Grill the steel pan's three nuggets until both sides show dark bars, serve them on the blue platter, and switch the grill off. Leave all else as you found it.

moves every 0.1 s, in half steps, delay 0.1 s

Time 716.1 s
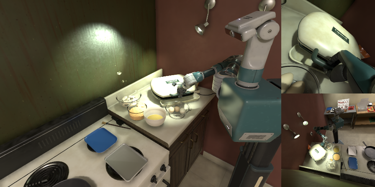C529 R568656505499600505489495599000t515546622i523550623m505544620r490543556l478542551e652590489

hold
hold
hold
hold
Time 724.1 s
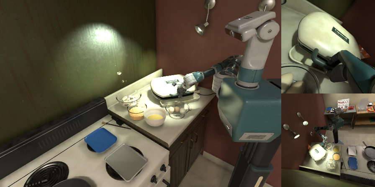C529 R568656505499600505489495599000t515546622i523550623m505544620r490543556l478542551e652590489

hold
hold
hold
hold
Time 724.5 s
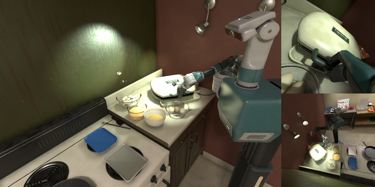C529 R568656505499600505489495599000t515546622i523550623m505544620r490543556l478542551e652590489

hold
hold
hold
hold
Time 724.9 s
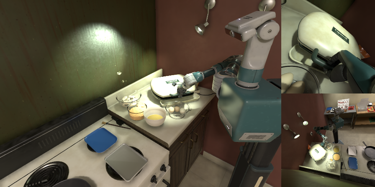C529 R568656505499600505489495599000t515546622i523550623m505544620r490543556l478542551e652590489

hold
hold
hold
hold
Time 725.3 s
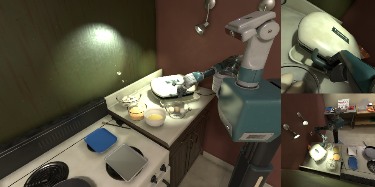C529 R568656505499600505489495599000t515546622i523550623m505544620r490543556l478542551e652590489

hold
hold
hold
hold
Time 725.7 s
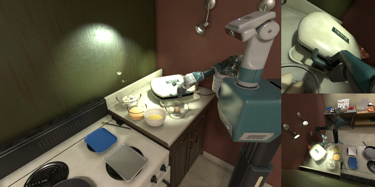C529 R568656505499600505489495599000t515546622i523550623m505544620r490543556l478542551e652590489

hold
hold
hold
hold
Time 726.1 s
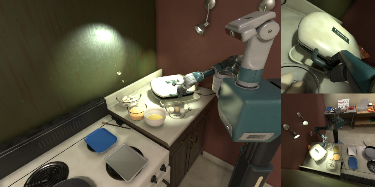C529 R568656505499600505489495599000t515546622i523550623m505544620r490543556l478542551e652590489

hold
hold
hold
hold
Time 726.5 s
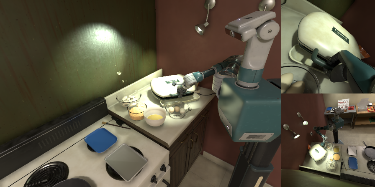C529 R568656505499600505489495599000t515546622i523550623m505544620r490543556l478542551e652590489

hold
hold
hold
hold
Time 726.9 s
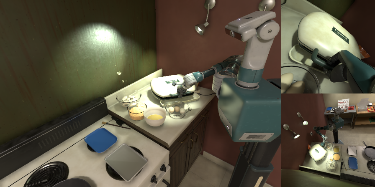C529 R568656505499600505489495599000t515546622i523550623m505544620r490543556l478542551e652590489

hold
hold
hold
hold
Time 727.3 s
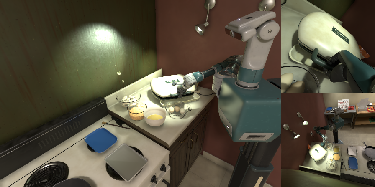C529 R568656505499600505489495599000t515546622i523550623m505544620r490543556l478542551e652590489

hold
hold
hold
hold
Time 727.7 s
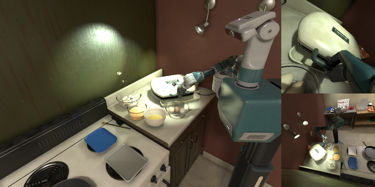C529 R568656505499600505489495599000t515546622i523550623m505544620r490543556l478542551e652590489

hold
hold
hold
hold
